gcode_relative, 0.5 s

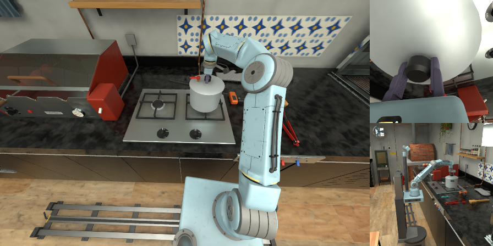R 649 155 1159, 0 -1 -100, -99 14 0, 39. Base. Head 8 52. Camera 11 194 1566, 61 9 -79, 14 -99 0

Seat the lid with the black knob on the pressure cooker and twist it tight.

G91 G1 X2.5 Y6.4 Z0.1 A0.2 B-0.2 C-19.3 S21.7
